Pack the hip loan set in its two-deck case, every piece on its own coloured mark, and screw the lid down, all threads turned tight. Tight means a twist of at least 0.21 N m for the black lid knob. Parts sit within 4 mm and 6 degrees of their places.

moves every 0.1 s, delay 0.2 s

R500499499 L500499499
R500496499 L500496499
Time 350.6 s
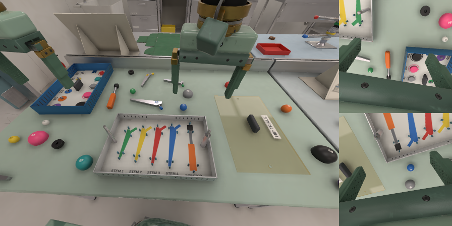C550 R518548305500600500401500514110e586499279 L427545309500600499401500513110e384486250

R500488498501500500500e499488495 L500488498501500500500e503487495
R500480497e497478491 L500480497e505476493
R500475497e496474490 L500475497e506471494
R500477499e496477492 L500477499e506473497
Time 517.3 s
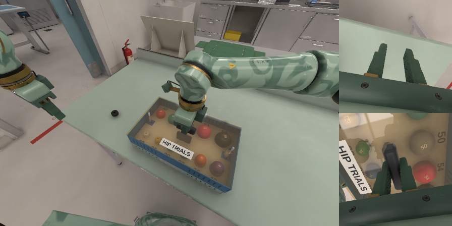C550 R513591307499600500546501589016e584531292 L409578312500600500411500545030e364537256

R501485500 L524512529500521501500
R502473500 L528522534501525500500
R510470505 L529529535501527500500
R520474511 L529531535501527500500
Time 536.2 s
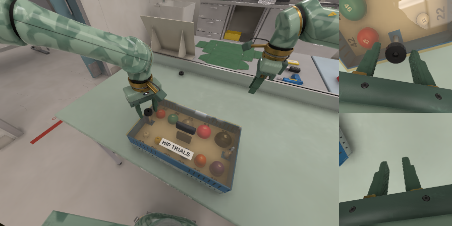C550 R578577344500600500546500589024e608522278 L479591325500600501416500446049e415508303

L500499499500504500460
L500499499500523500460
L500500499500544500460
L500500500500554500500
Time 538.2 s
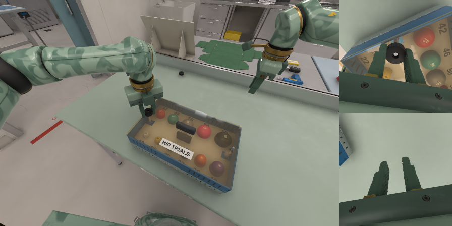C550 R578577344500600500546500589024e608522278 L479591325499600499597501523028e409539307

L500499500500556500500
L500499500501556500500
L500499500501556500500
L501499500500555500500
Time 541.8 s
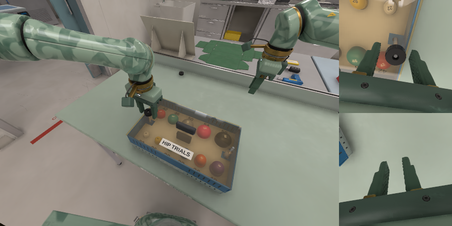C550 R578577344500600500546500589024e608522278 L479592325500600500404500530049e412516305

L500500499500444499500
L500499499500448499500
L500499500500467500500
L500499500500488500500
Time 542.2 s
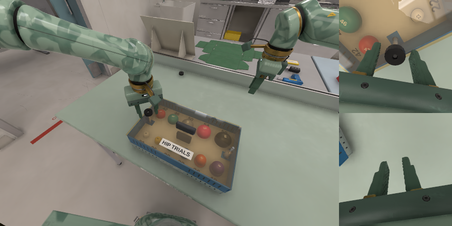C550 R578577344500600500546500589024e608522278 L479592325500600500413500450049e415509303

hold
hold
L500499499500505500460
L500499499500524500460
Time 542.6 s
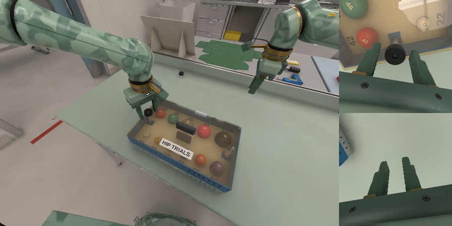C550 R578577344500600500546500589024e608522278 L479592325500600500419500441049e416508303

L500500499500544500460
L500500500500553500500
L500500500500556500500
L500500500500556500500
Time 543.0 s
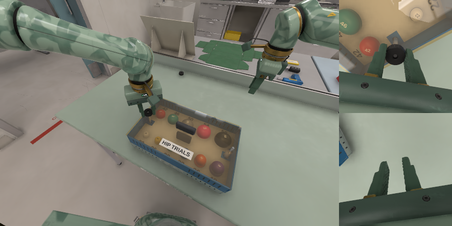C550 R578577344500600500546500589024e608522278 L479592325500600499400500502030e413513304

L500500500501556500500
L500500500501556500500
L501499500501556500500
L501499499500556500500
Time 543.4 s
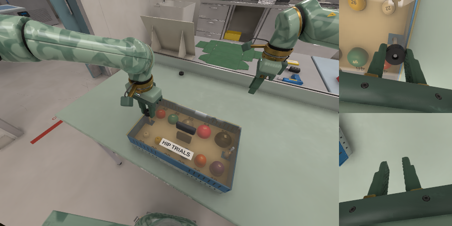C550 R578577344500600500546500589024e608522278 L479592325500600500427500569029e411521306

L501499499500555500500
L500500499501556500500
L500500499501556500500
L500500499501556500500
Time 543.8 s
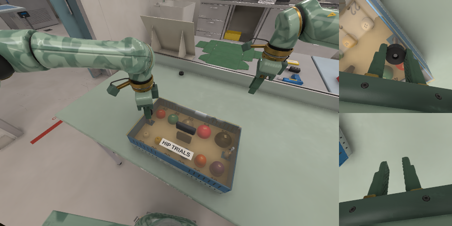C550 R578577344500600500546500589024e608522278 L479592325499600500513500599028e409528307

L500499499501556500500
L500499499500556500500
L500499499500556500500
L500499498500556500500
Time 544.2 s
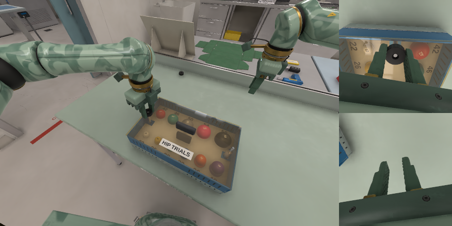C550 R578577344500600500546500589024e608522278 L479592325499600500576501565028e409535307

L500499498500554500500
L500499499500542500500
L500499499500530500500
L499499499500524500500
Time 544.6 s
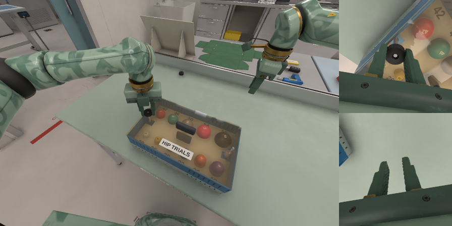C550 R578577344500600500546500589024e608522278 L479592325499600500600501495028e409542307

L499499499501523500500
L500499499501523500500
L500499499501523500500
L500499499500523500500
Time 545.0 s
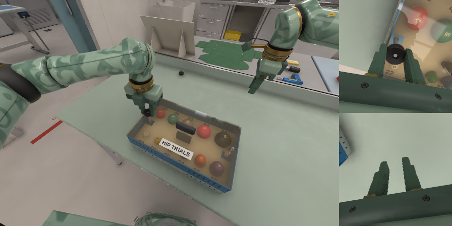C550 R578577344500600500546500589024e608522278 L479592325500600500590500457028e410545307

L499499499500522500500
L499499499500517500500
L499499499500512500500
L500499499500509500500
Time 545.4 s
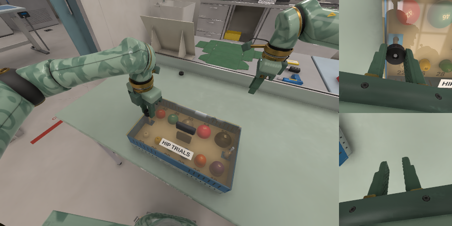C550 R578577344500600500546500589024e608522278 L479592325500600500576500435028e410547307

L499499499500496500500
hold
hold
hold
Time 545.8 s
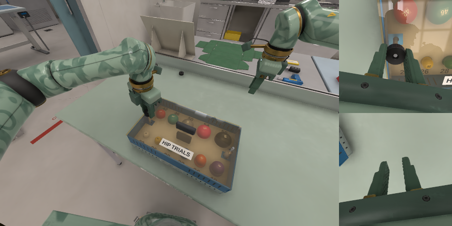C550 R578577344500600500546500589024e608522278 L479592325500600500575500434028e410547307

hold
L500499499500503500500
L500499499500507500500
L499499499500509500500
L499499499500508500500
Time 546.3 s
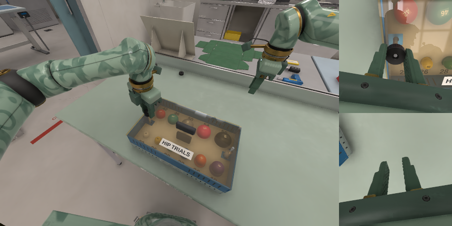C550 R578577344500600500546500589024e608522278 L479592325500600500572500430028e410547307

L499499499500505500500
hold
hold
L500499499500500500500
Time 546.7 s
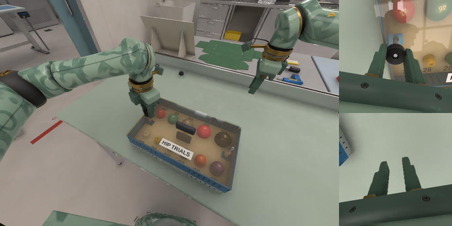C550 R578577344500600500546500589024e608522278 L479592325500600500568500427028e410548307

hold
hold
hold
L499499499500500500521
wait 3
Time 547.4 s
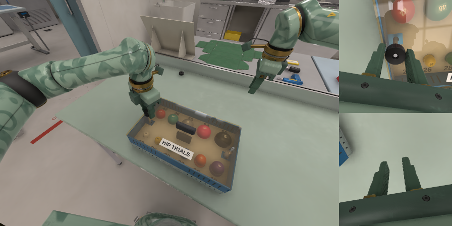C550 R578577344500600500546500589024e608522278 L479592325500600500568500427049e410548307

L498494500
L493480502500498500500
L482473505500492500500
L462481510500481500500
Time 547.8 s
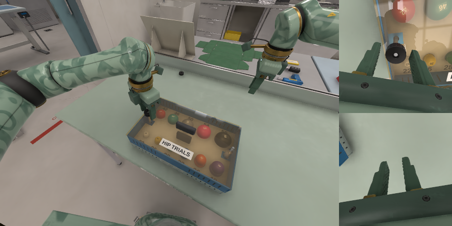C550 R578577344500600500546500589024e608522278 L478588325500600500569500428049e409545307

L447492515500474500500
L441497517500471500500
L442499516500471500500
L442499516500471500500
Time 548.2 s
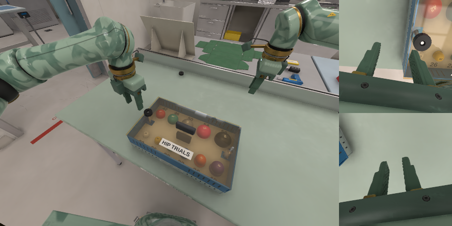C550 R578577344500600500546500589024e608522278 L461583330500600500587500451049e394540299

L441499517500471501500
L440500518500470501500
L442501517500471500500
L442502517500471500500
